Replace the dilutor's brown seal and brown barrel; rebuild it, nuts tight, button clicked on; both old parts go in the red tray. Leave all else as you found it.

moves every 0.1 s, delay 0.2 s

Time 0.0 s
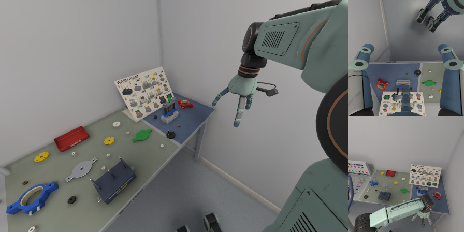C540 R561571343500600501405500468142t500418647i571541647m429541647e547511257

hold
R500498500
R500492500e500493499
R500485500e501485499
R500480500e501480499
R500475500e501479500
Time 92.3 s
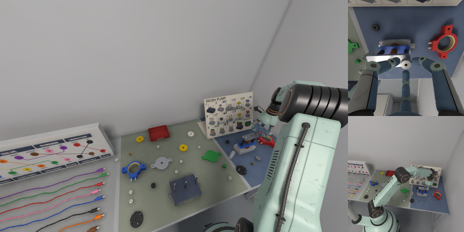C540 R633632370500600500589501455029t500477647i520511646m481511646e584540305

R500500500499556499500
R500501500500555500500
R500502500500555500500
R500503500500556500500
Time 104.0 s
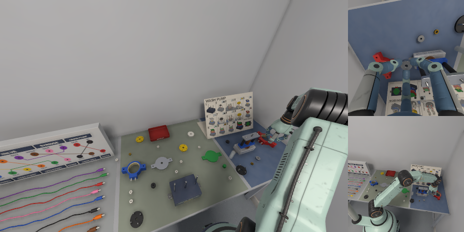C540 R650640359500600500410500543020t500482646i516509647m486509646e593543302

R512541492500551500500
R508539494500548500500i486492492m511494494
R505536496500542499500
R502528498500527499500
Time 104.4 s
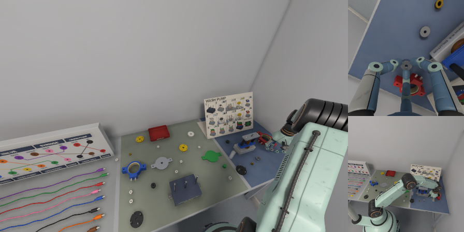C540 R656660354500600500472500596020t500482646i516509647m486509646e601553304

R500519499500513500500
R500510500500505500500
hold
hold
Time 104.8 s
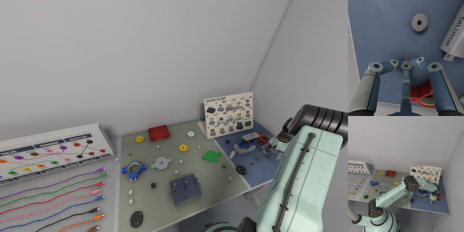C540 R657669354500600500498500600020t500482646i516509646m486508646e603557306

Rt500507497i490494495m509496496
Rt500502499i496498499m503499499
Rt500499500i501500500m499500500
Rt500497500i503501500m497501500
Rt500495500i504502500m496502500
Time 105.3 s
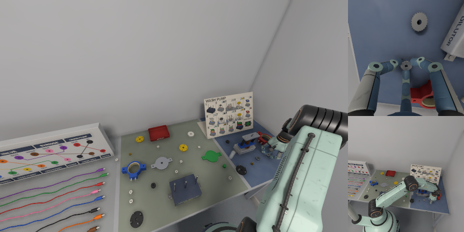C540 R657668354500600500498500600022t500481647i517510647m485509647e603557306

Rt500492500i507504500m492505500
Rt500494500i505503500m494504500
Rt500497500i503502500
hold
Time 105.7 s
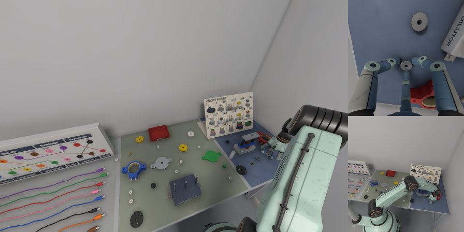C540 R657669354500600500498500600035t500474647i522513647m478512647e603557306

hold
R500486500t500494500i505503500m495503500
R500470500500499500500t500486500i512507500m488507500
R497457501500496500500
R493450503500494500500
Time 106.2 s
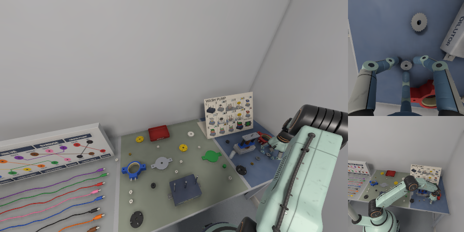C540 R657664354500600500498500600042t500471647i525514647m475514647e602554305

R486448506500493500500
R480450509500493500500
R474456512499493500500
R468461515499492501500
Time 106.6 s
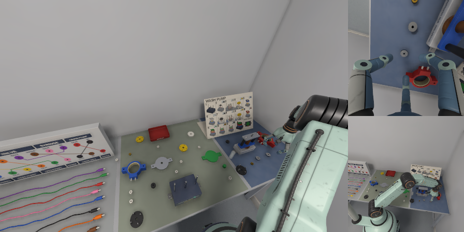C540 R652643355500600500489500599065t500459647i535520647m465520647e594543301

R462467517500492501500
R458473519500493500500
R456483519500493500500
R458494518500493501500
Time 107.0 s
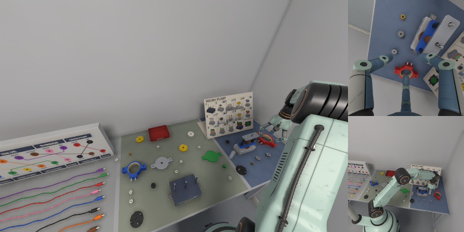C540 R640628361500600500479500598065t500459647i535520647m465520647e586536299

R471507513500495501500
R484517507
R494522503500499501500
R499521501
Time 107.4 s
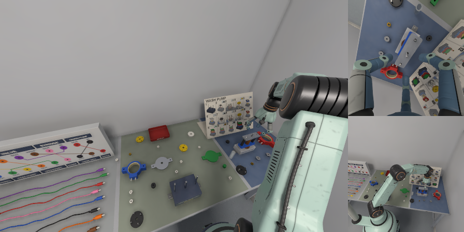C540 R623626368500600500469501595065t500459647i535520647m465520647e578534301

R501514500
hold
hold
hold
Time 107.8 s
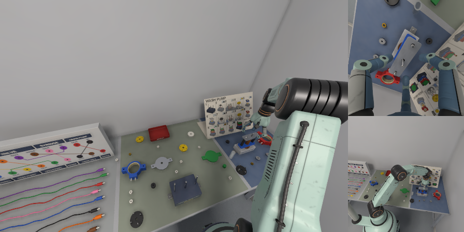C540 R621634369500600500469500595065t500459647i535520647m465520647e578536303

hold
R500506500t500506500i495497500m505497500
R499512500t500502500i498499500m502499500
R499513500t500505499i493496499m506496499
R499510500t500505500i495497500m504498500
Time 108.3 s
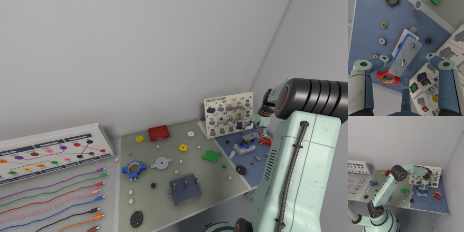C540 R622635369500600500469500595061t500462647i533519647m467519647e579536304

R500506499m504498500
Rt500504500i496498500m504498500
Rt500499500i499500500m504498500
R500500500500500499500t500503499i496497499m503497499
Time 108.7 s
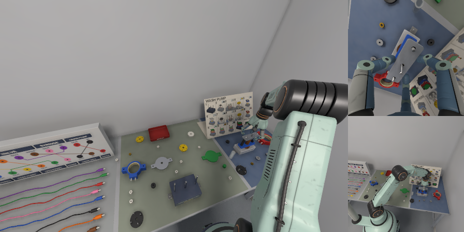C540 R621639369500600500469500595051t500467647i528517647m471517646e579537304

Rt500507498i492494497m506496498
Rt500509497i491493496m507495497
Rt500510498m507495498
Ri494494498m505495498
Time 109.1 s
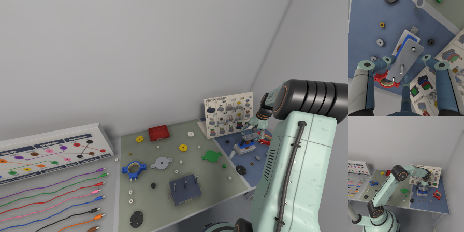C540 R621639369501600500469500595046t500467646i525515646m474516646e579537304

Ri496494499m504494499
Rt500508498i496493499m503494499
R500498500
R500488500
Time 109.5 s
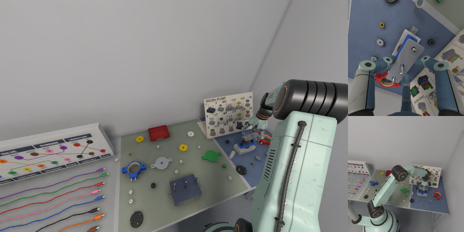C540 R621639369501600500469500595043t500468647i523515646m477515646e579537304

R500475500t500509497i497492498m503493498
R501465499
R504461497i494495497m506495497
R512471493
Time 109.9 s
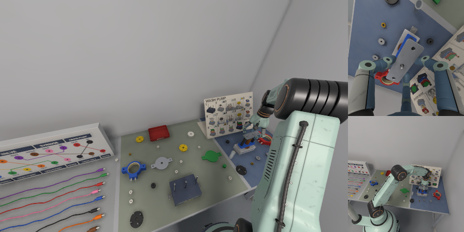C540 R621632369501600500469500595043t500467647i523515646m476515646e577534301

R520487487
R527506482m504495499
R531522479500501500500
R530533480
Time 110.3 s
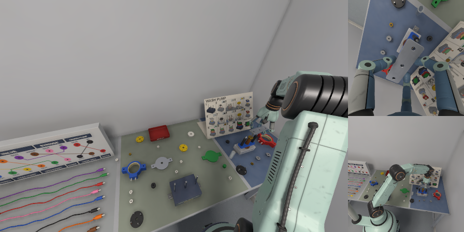C540 R626622366501600500469500595041t500468647i522515645m478515645e578532298

R526538483
R521541486
R518544488
R514546490
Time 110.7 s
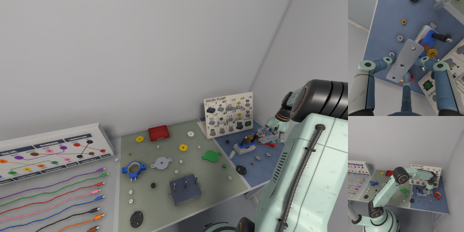C540 R640637357500600500470500595041t500468647i522515645m478515646e588537299

R509545494
R504540497
R501533498
R500526499
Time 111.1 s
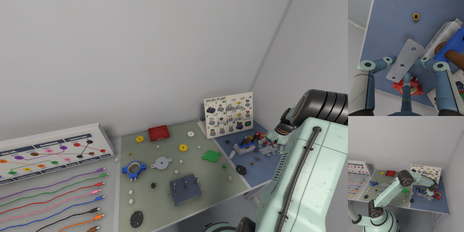C540 R645656353500600500470500595041t500468647i522515645m478515646e595546303

R500519500
R500509500i496494498m504495497
hold
hold
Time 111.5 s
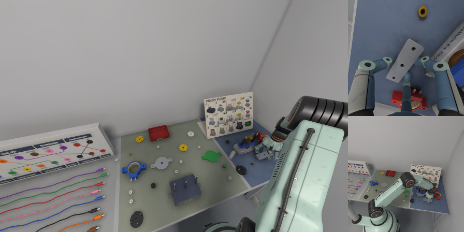C540 R646667353500600500470500595041t500468647i522515645m478515646e597550306

R500500500
Rt500508498i496495498m503495499
Rt500505499i500497500m499498500
Rt500498499i507501501m492502501
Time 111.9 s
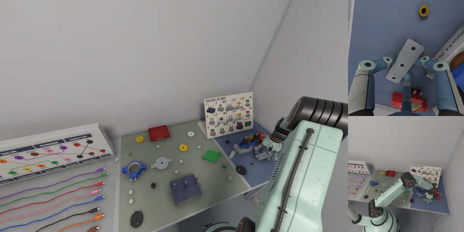C540 R646667353501600500470500595041t500468647i522515645m478515645e597550306

Rt500493500i512504502m488504502
Rt500493500i513505501m488504501
Rt500494500i510504501m491504501
Rt500498500i504502500m496502500
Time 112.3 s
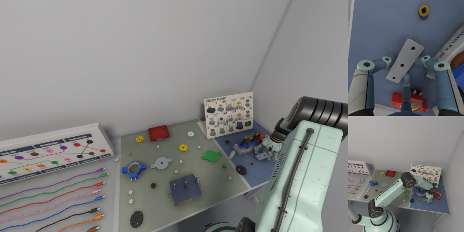C540 R646667353501600500470500595049t500465646i526516646m473517646e597550306

Rm499501500
hold
hold
R500486500t500511500i489494500m510494500
R500470501t500512500
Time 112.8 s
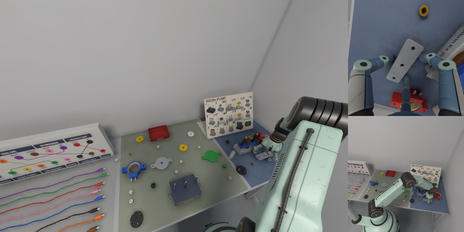C540 R646667353501600500470500595065t500460646i535520647m465520646e597550306

R498457501t500512500i489494500m510494500
R495450503t500512500i489494500m510494500
R491447506t500501500i498499500m502499500
R486449509t500505499i493496498m506496498
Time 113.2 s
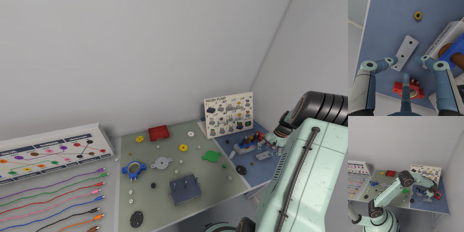C540 R645650353501600500470500595038t500474647i523513647m476514647e592542301

R478453513t500504500i496498500m505497500
R471458518t500505500m504498500
R465470522500499501500m503499501
R462481523t500502499i496498498m503499499
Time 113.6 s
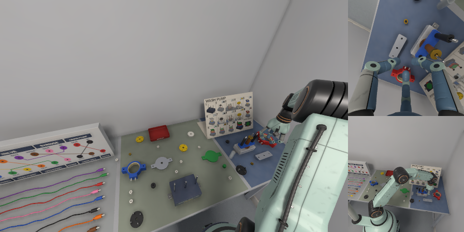C540 R636629359501600500470500595026t500479646i518510647m481511646e583533298

R471496518t500506498i492495496m507496497
R481507512t500501500i501500500m500499500
R492508506t500499501i503501501m499500501
R498504502
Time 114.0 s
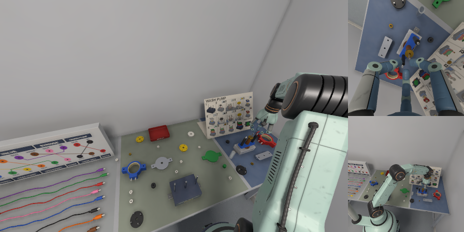C540 R623626366500600500469500595016t500484645i513507645m486508645e577532299

R500501500i502501501
hold
R500502500
R500510500
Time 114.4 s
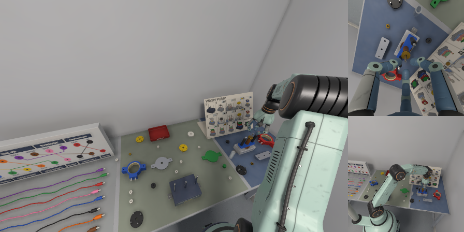C540 R622627367500600500469500595022t500481646i517510646m484509646e577533300

R500519499
R500522499
R499520500
R499511500
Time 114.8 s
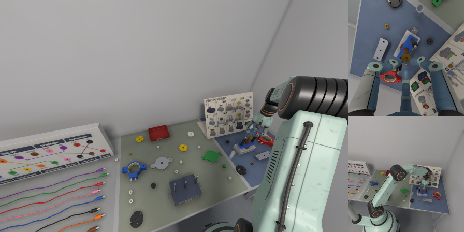C540 R622634367500600500469500595023t500481647i517510647m484509646e578534301

hold
R500500499
hold
Rt500506500i495497500m505497500
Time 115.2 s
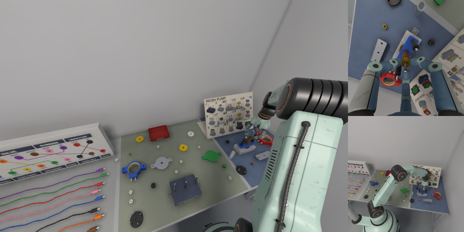C540 R622636367500600500469500595023t500481647i517510647m484509646e579535302

hold
Rt500505500m504498500
hold
hold
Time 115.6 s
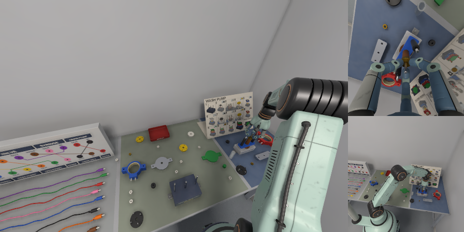C540 R622636367500600500469500595013t500486647i513507647m488507647e579535302

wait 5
Rt500505500i495497500m505497500
hold
hold
Rt500502500
Rt500503499i497498499m504498499
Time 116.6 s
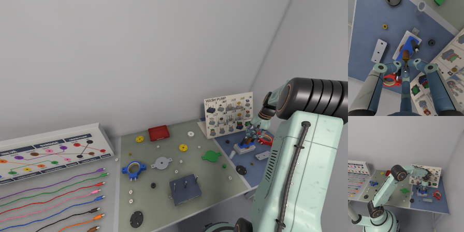C540 R622636367500600500469500595005t500490647i509505647m491505647e579535302

Rt500505499i495498498m506497498
Rt500506498i494497498m507496497
Rt500506498i492497497m508495496
Rt500506497i491496496m509494495
Rt500506496i490495495m510494494
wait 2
R500489500
R500479500
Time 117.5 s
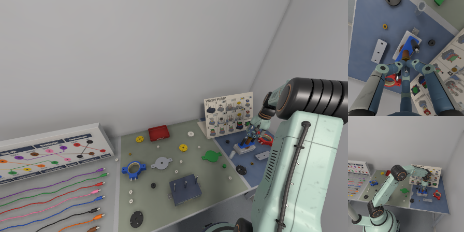C540 R622636367500600500469500595002t500492647i508504648m492504647e579535302

R500477500
R500481500
R501487501
R501494500
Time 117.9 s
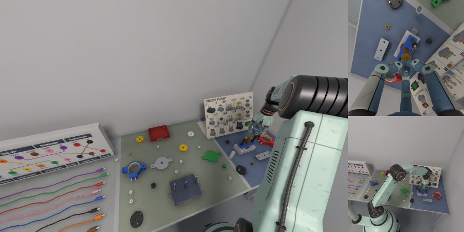C540 R622628367500600500469500595002t500492647i508504648m492504647e577533300

R500498500
hold
R500499500
hold
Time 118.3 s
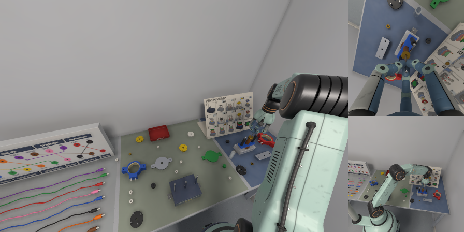C540 R622626367500600500469500595002t500492647i508504648m492504647e577532299

hold
hold
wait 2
R500499500
hold
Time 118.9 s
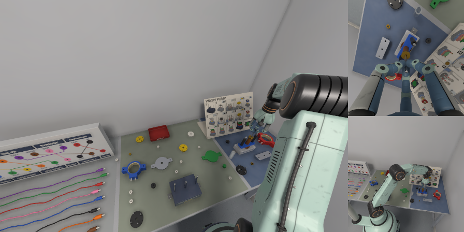C540 R622626367500600500469500595002t500492647i508504648m492504647e577532299

hold
hold
hold
hold
R500499500
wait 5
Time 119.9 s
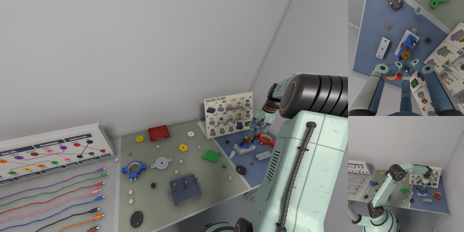C540 R622625367500600500469500595002t500492647i508504648m492504647e577532299

R500499500
hold
hold
hold
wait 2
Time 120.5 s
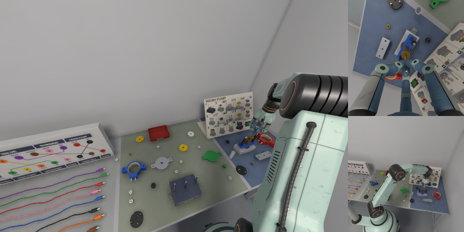C540 R622625367500600500469500595002t500492647i508504648m492504647e577532299

R500499500
hold
hold
hold
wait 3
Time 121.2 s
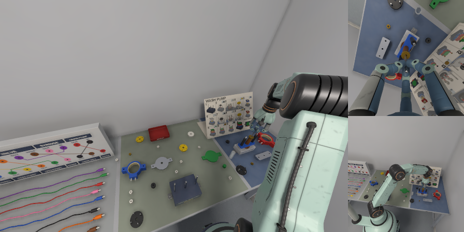C540 R622625367500600500469500595002t500492647i508504648m492504647e577532299

R500499500
hold
hold
hold
hold
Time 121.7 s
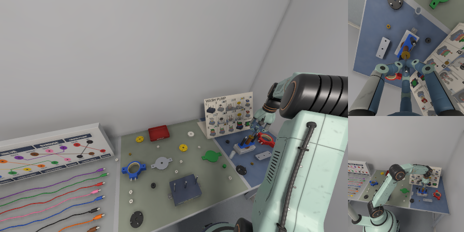C540 R622625367500600500469500595002t500492647i508504648m492504647e577532299

hold
R500499500
R500497500
R500495500
R500491500
R500489500
R499492500
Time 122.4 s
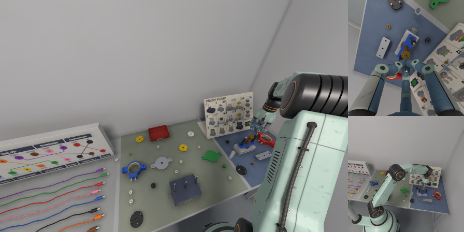C540 R622623367500600500469500595002t500492647i508504648m492504647e577531299

hold
R500500500
hold
R500499499
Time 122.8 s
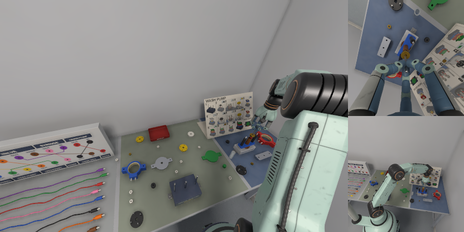C540 R622621367500600500469500595002t500492647i508504648m492504647e576531298

R501494497
R502490493
R505496481
R507507468
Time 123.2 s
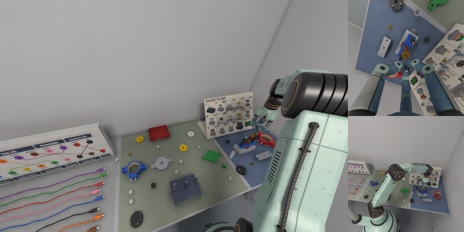C540 R622620366500600500469500595002t500492647i508504648m492504647e576530297

R508516461
R509522458
R509526459
R509528460
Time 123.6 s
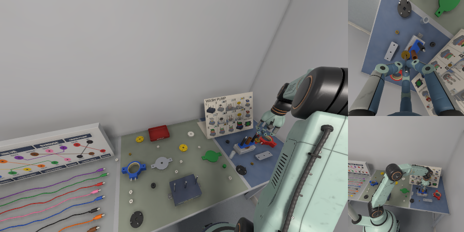C540 R625622354500600501469500595002t500492647i508504648m492504647e575526291

R509530461
R508532463
R507535469
R505534477
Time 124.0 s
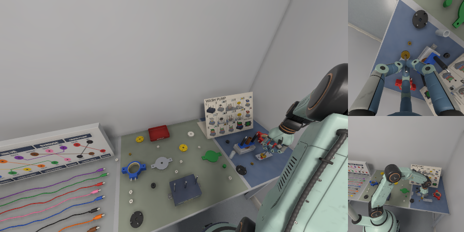C540 R629634337500600501469499595002t500492647i508504648m492504647e577523286

R503528487
R501519495
R500510499
hold
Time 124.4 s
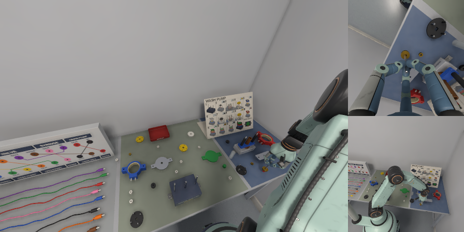C540 R632650326500600500469500595002t500492647i508504648m492504647e583527288

hold
R500500500t500501500i499500499m501500499
Rt500501500i500500499m501500500
Rt500499500i501500500m499500500
Rt500497500i502501500m498501500
Rt500495499i504502500m496502499
Rt500490499i508505499m492505499
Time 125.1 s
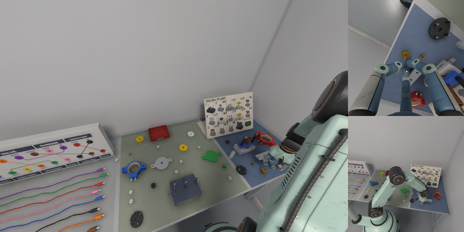C540 R632651326500600500469500595004t500491647i509505648m491505648e584527288

Rt500493499i506504499m494504499
Rt500496500
Rm499501500
hold
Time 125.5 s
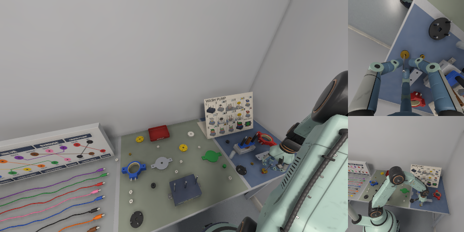C540 R632651326500600500469500595018t500482646i514508647m485508647e584527288

hold
R500486500t500491500i508504500m492504500
R500471501
R499459502t500492500i507504500m493504500
R499454507
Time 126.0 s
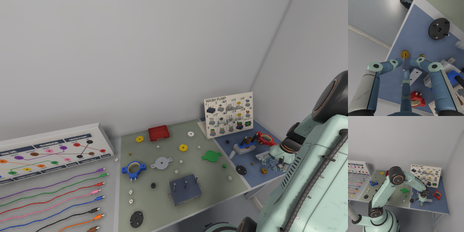C540 R632647326500600500469500595028t500478646i519511647m481511646e581525286

R496457519
R493463532
R491476542
R490490549
